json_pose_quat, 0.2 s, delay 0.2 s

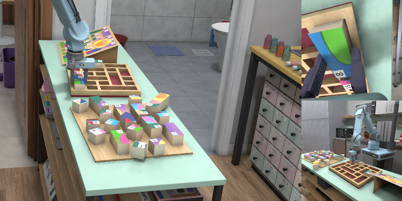R 495 190 51, -1 0 -100, -98 -18 1, 38. Base. Camera 678 -1659 763, 6 92 -39, 99 -3 10
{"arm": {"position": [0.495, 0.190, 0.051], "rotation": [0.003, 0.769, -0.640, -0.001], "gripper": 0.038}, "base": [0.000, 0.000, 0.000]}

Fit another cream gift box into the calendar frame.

{"arm": {"position": [0.495, 0.190, 0.048], "gripper": 0.050}}
